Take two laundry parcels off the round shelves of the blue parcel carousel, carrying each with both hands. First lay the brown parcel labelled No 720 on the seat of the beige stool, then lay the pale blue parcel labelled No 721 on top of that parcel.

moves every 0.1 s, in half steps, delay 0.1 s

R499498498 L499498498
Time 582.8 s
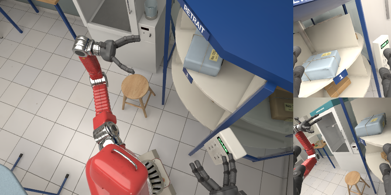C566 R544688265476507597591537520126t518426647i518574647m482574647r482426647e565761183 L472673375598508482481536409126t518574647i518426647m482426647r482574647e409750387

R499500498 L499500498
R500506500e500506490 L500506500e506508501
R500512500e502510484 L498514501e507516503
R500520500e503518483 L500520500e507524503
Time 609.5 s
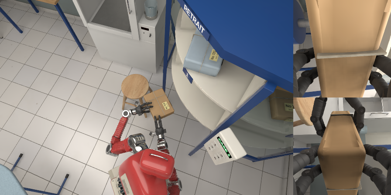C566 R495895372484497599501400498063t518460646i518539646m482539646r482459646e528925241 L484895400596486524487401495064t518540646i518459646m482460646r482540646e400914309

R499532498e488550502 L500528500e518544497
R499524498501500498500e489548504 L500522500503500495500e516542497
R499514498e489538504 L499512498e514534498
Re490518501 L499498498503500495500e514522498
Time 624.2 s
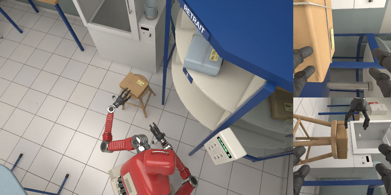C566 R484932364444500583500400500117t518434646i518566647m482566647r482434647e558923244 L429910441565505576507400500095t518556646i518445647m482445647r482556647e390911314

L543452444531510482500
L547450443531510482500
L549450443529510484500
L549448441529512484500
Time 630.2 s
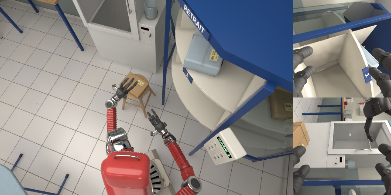C566 R483845363444500583499400500117t518434646i518566647m482566647r482434647e544821241 L451799413569453555477413455095t518556646i518445647m482445647r482556647e411857304

R498456500e492456498 L500456500e498458500
R498458500e492458498 L500458498e500458498
R500464500e490460499 L498464500e502460496
R500470500e490464499 L498472500498500502500e504462496
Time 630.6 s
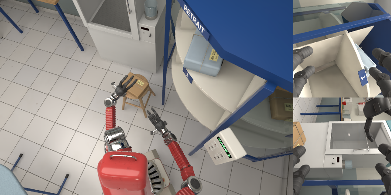C566 R484837363444500583499400500117t518434646i518566647m482566647r482434647e542812241 L451791413569453555477413455095t518556646i518445647m482445647r482556647e411848304

R498478498e492476498 L500478500e502474496
R500484500e496486498 L500484500500500500500e498486498
Re500496498 L500490500
hold
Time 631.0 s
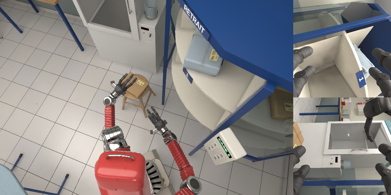C566 R484832363444500583499400500117t518434646i518566647m482566647r482434647e541806240 L451786413569454556478413456095t518556646i518445647m482445647r482556647e411842304

R498496498
hold
hold
hold
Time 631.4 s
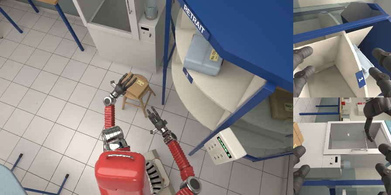C566 R483832363444500583499400500117t518434646i518566647m482566647r482434647e541806240 L451786413569454556478413456095t518556646i518445647m482445647r482556647e411842304

E491496
E472488
E454481
E451480
hold
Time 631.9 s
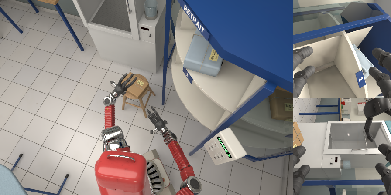C566 R483832363444500583499400500117t518434646i518566647m482566647r482434647e541806240 L451786413569454556478413456095t518556646i518445647m482445647r482556647e411842304

hold
hold
hold
hold
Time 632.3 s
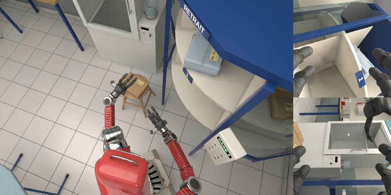C566 R483832363444500583499400500117t518434646i518566647m482566647r482434647e541806240 L451786413569454556478413456095t518556646i518445647m482445647r482556647e411842304

hold
hold
L522490511508500498500t500497501i500502500m500501500r500498500
L547480521515502494500t500498501
L572466529523502494500t500492501i500510501m500509501r500490501
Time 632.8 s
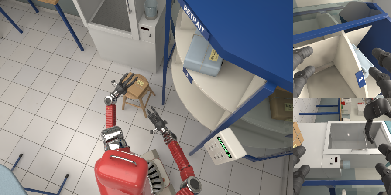C566 R483832363444500583499400500117t518434646i518566647m482566647r482434647e541806240 L454785415569451554477415453093t518554647i518446647m482445647r482555647e413842305

L583452532528502495500t500499500i500501500m500501500r500498500
L584442529530502496500t500498500i500504500m500503500r500495500
L583436525532502498500t500503499i500497499m500498499r500503499
L580430520533502501500
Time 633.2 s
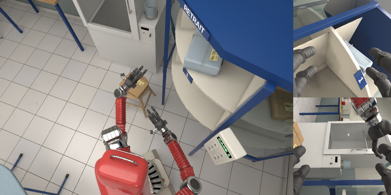C566 R483832363444500583499400500117t518434646i518566647m482566647r482434647e541806240 L472775421568439541472428437085t518551647i518450647m482448647r482550647e428843319

L575426517532500504500i500497500r500503500
L568422515533498506500
L566420514533498506500
L565418512533498508500
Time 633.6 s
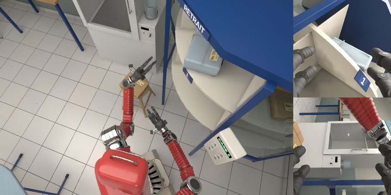C566 R484832363444500583499400500117t518434646i518566647m482566647r482434647e541806240 L488758424569432524474445420090t518553646i518447647m482447647r482553647e440839336

L563414512534498510500
L559412511532496512500
L556410510533496514500
L556410510531496517500
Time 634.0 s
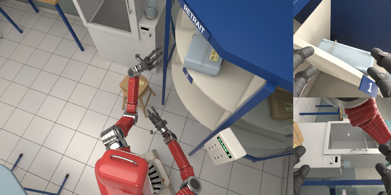C566 R484832363444500583499400500117t518434646i518566647m482566647r482434647e541806240 L502740426574433509479465409090t518553646i518447647m482447647r482553647e447829353

L557408512532494518500
L557410512530494521500
L556412510528496521500
L563408510527496524500e510400568
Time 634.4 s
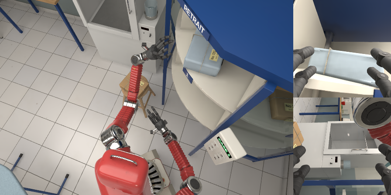C566 R484832363444500583499400500117t518434646i518566647m482566647r482434647e541806240 L515722428582443496486486402090t518553646i518447647m482447647r482553647e449813371

L567412509524494527500e510394561
L570418508522494529500e510388553
L574424505519494532500e514384544
L575436501515494531500
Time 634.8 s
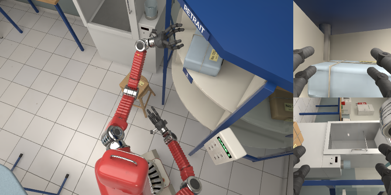C566 R484832363444500583499400500117t518434646i518566647m482566647r482434647e541806240 L531704430592462490490502401090t518553646i518447647m482447647r482553647e452789384

L578444496512494530500
L587450491511494532500
L593458485511494534500
L598468478511492534500
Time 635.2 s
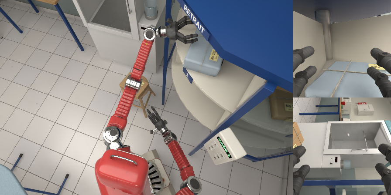C566 R484832363444500583499400500117t518434646i518566647m482566647r482434647e541806240 L549694429599485491492510401090t518553646i518447647m482447647r482553647e459766389

L602476473509490535500
L601484467509490535500
L603492460509490535500
L601502452509488535500
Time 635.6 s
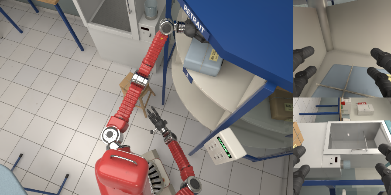C566 R484832363444500583499400500117t518434646i518566647m482566647r482434647e541806240 L571691424599512497495517401090t518553646i518447647m482447647r482553647e471744384

L596510448509488535500
L579514448506490531500
L561514449503490526500
L543514453500492523500
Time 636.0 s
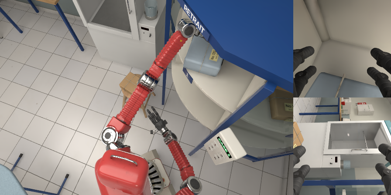C566 R484832363444500583499400500117t518434646i518566647m482566647r482434647e541806240 L589695414594535506498521402090t518553646i518447647m482447647r482553647e484727372

L526510464498496517500
L512504476499498511500
hold
hold
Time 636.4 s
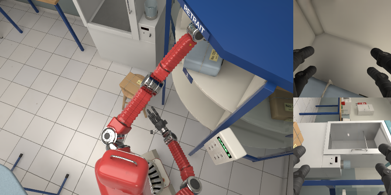C566 R484832363444500583499400500117t518434646i518566647m482566647r482434647e541806240 L594697408589545508499521402090t518553646i518447647m482447647r482553647e489720364

L514510496
L530524490
L538536488
L533538491
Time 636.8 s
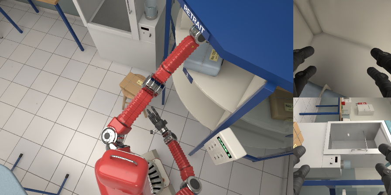C566 R484832363444500583499400500117t518434646i518566647m482566647r482434647e541806240 L598701407589545508499521402090t518553646i518447647m482447647r482553647e491721362

L519538495498498499500
L507532496
L493522504500498500500
L480510510500496500500e490536523
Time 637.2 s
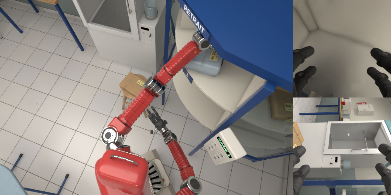C566 R484832363444500583499400500117t518434646i518566647m482566647r482434647e541806240 L602710406589545509500520402090t518553646i518447647m482447647r482553647e492729365

L470502518500490500500
L465504530500484500500
L454504543498478501500
L443506548498474501500
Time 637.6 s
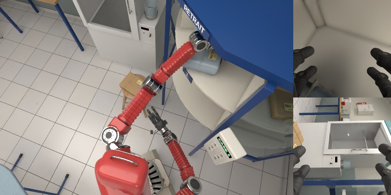C566 R484832363444500583499400500117t518434646i518566647m482566647r482434647e541806240 L597709410588544517508521403090t518553646i518447647m482448647r482553647e489735370

L435508552498470501500
L435510550496466501500
L443512542495470503500m500499499
L451512532495476503500
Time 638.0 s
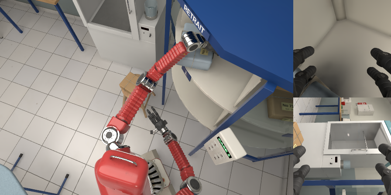C566 R484832363444500583499400500117t518434646i518566647m482566647r482434647e541806240 L585709420584543534527521406090t518553646i518447647m482446647r482553647e481740377

L459512523494480502500
L467512517494484502500
L478512512m500502500
Lm500503500
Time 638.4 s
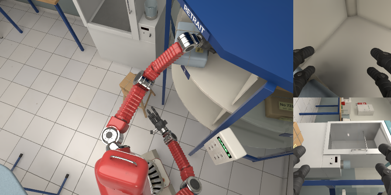C566 R484832363444500583499400500117t518434646i518566647m482566647r482434647e541806240 L579709423581543541535522409090t518553646i518447647m482445647r482553647e477742380

hold
Lm500503499
R501496504498502501500t500499500m500501500r500499500 L487508506t500502500i500498500m500501499r500503500
R519482507492506500500t500496500i500504500m500504500r500495500 L485492506t500506501i500494500m500497500r500506500
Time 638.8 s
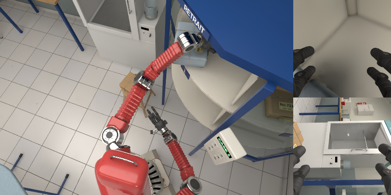C566 R484832363444500583499400500117t518434646i518566647m482566647r482434647e541806240 L579709423580543541534523409090t518553646i518447647m482446647r482553647e477742380

R540464512485512500500t500493501i500508500m500508500r500492500 L481470505t500509501i500491500m500492500r500509500
R561446513481518499500t500494500i500507500 L466444503t500510500i500489500m500486500r500511500
R572436508475524498500 L448428499t500510500i500489500m500485500r500512500
R576432505475526498500t500499500 L430436502t500509500i500488500m500488500r500512500e476476504
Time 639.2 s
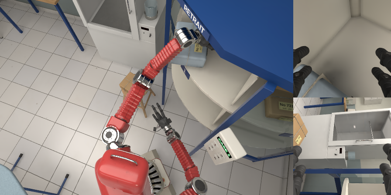C566 R494824366453510588500401512126t518427647i518574646m482574646r482426647e547800239 L573701424579545542537520409110t518563647i518437647m482436647r482563647e476737380

R580430504475528500500 L421448507t500509500i500491500m500492500r500509500e470486510
R581432499477528500500 L419460505495500497500
R582430497479530499500 L412462505490500492500m500499500
R579430495481532499500 L408470506484502488500
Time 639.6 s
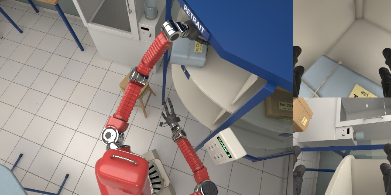C566 R513810366472527592504405529126t518426647i518574646m482575646r482426647e557785236 L557691426580544541538517409126t518574647i518426647m482425646r482574647e470733382

R575432494483532498500 L409476508479504485500
R581434493483534498500 L413482509475504482500
R577438492485534500500 L421486507475504482500
R577438492489536499500 L425488507475504482500
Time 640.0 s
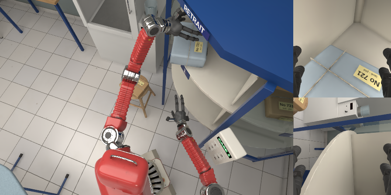C566 R531796365495539592512409540126t518426647i518574646m482575646r482426647e562773234 L538687427586540533537498407126t518574647i518426647m482426647r482574647e459735387

R570446492493536496500 L432492510475504482500
R568450490495536495500e502468501 L440496508475504482500
R566452491497538497500 L444498507475504482500e472526510
R560458492499538496500 L448500508475504484500
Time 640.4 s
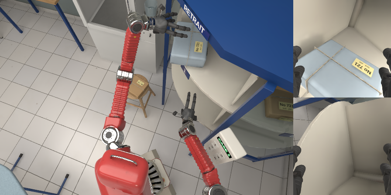C566 R547786362519544588521411540126t518426647i518574646m482575646r482426647e563765233 L525686429591534523532475409126t518574647i518426647m482426647r482574647e450740390

R556464491501538496500 L453504508473504484500
R552468492502536493500 L456506506473504482500
R547472492504536493500 L457506503473502484500
R545476492506536492500e487492522 L462510504473502484500
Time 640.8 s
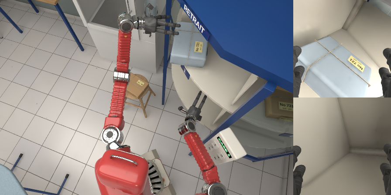C566 R560778360544542579528410532126t518426647i518574646m482575646r482426647e562762236 L515687431596526515526454415126t518574647i518426647m482426647r482574647e444745392

R541482491508536492500e486492524 L466512503473504484500
R539486492510536491500 L465516501471504485500
R537488492510536491500 L467518500472504487500
R535488491510534491500 L468518498472502487500
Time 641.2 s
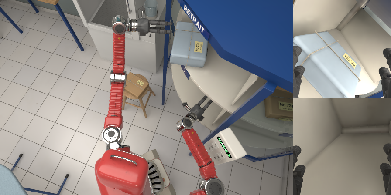C566 R570775358566534567530406519126t518426647i518574646m482575646r482426647e559761241 L508690431598517508518434427126t518574647i518426647m482426647r482574647e437752393

R532490489512534491500 L472522495472502487500
R532494487513534488500 L471526493472504487500e479548497
R530496488513532488500 L473530493472504487500
R527496486511530489500 L478534487472504489500
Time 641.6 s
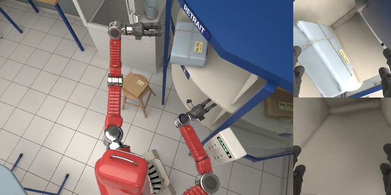C566 R578773356583523551525403503126t518426647i518574646m482575646r482426647e555763247 L501695430600508504509419442126t518574647i518426647m482426646r482574647e431762393

R526496483512528491500e481500524 L479538483470504489500
R521498484511522493500e487502514 L478540481470504489500
R517498487505514495500 L482544480471504491500
R517498485501508498500 L488548476471504493500
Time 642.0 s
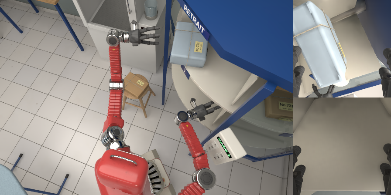C566 R584773352592515536519402491126t518426647i518574646m482575646r482426647e551763251 L497704427600500500500408461126t518574647i518426647m482426646r482574647e431775391

R520496482 L491550475471504493500
R522498482 L497548474469504494500
R525498479 L507548473469506494500
R527498478 L520542474474506495500
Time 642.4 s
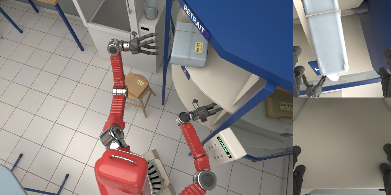C566 R587773349593513534517402491126t518426647i518574646m482574647r482426647e552764250 L496715422600495498494402484126t518574647i518426647m482426646r482574647e434790386

R524498481 L527534478478504495500
R517498485502500501500 L529522486483502498500e525528485
R508498492m500499500 L528510495489502499500
L518502497494502500500
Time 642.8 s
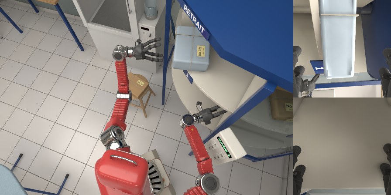C566 R592773346593513534518402491126t518426647i518574646m482574646r482426647e555765246 L502722418600492497492400499126t518574647i518426647m482426647r482574647e439799382

R499496498
hold
hold
L499498498
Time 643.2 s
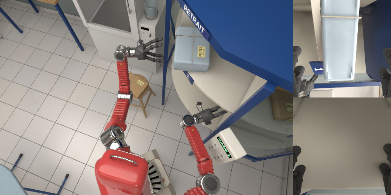C566 R592773345593514534518402490126t518426647i518574646m482573647r482426647e556765245 L503722418600491497492400501126t518574647i518426647m482426646r482574647e440799381

hold
R484496502501496498500
R460494504507490494500e503500495
R434492507511482489500e505500495
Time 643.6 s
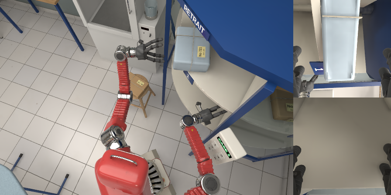C566 R590773346592512536517402490126t518426647i518574646m482573647r482426647e556765245 L503723418600492497492400501126t518574647i518426647m482426646r482574647e440800381

R414486511515476486500e504506493
R402482512515472486500e503506495
R400474512512470484500e501498498
R402468514510470485500e502490499
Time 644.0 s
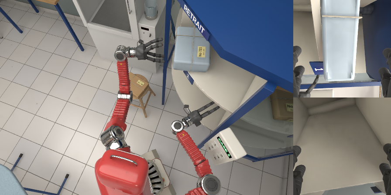C566 R571770349585499553510402482126t518426647i518574646m482573647r482426647e557765244 L503723418600492496492400501126t518574647i518426647m482426646r482574647e440799381

R407460515509468487500e502486499
R413454517505466488500e502482499
R420444517503466489500e502472499
R425438522499466490500e502460499
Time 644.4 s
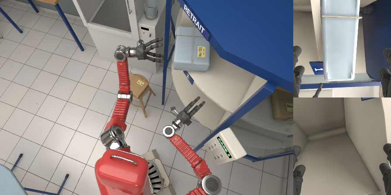C566 R551761353569488572505402479126t518426647i518574646m482573647r482426647e557762244 L503723418600492496492400501126t518574647i518426647m482426646r482574647e440799381

R432430526497466490500e503452497
R442426530494466491500e503446495
R447420533490466492500e499438496
R452414536488468493500e495430497 L498496499
